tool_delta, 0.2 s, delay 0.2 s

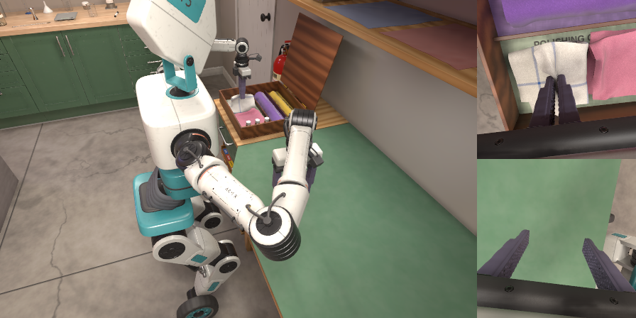R 156 660 600, 1 100 0, -98 1 -22, 89. L 11 739 1354, 0 100 -1, 33 0 -94, 6. Base. Camera 812, -1 66 75, 100 1 0

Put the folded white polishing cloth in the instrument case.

R500500500 L500485522500500500498 B500500500
